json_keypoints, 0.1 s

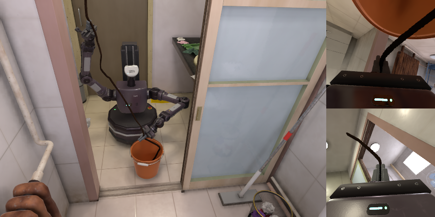R 417 -233 1255, 63 19 76, 71 -53 -46, 4. L 555 53 385, 39 -79 -47, 82 53 -22, 4. Camera 1818 22 1556, -82 13 -56, 13 99 4
{"right": {"points": [342.2, -255.5, 1164.1, 408.9, -226.7, 1260.3, 425.9, -239.2, 1249.4]}, "left": {"points": [507.9, 148.1, 441.8, 564.4, 59.6, 382.5, 544.9, 46.9, 387.6]}}

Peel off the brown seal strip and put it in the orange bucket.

{"right": {"points": [349.1, -225.4, 1164.8, 416.8, -196.2, 1260.0, 431.5, -206.8, 1250.6]}, "left": {"points": [492.9, 137.6, 439.1, 561.8, 56.8, 382.3, 546.9, 44.0, 386.0]}}
